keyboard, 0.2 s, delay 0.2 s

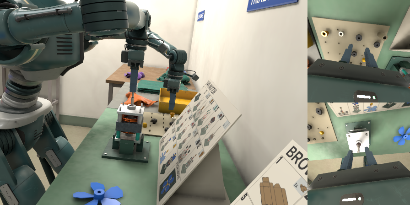R -47 193 861, 0 100 1, 8 1 -100, 36. L 112 318 1121, 1 100 -1, -16 0 -99, 37. Base. Camera 421, 3 27 96, 99 -11 0

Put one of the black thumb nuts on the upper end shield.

R> a6 r1 s34 e4
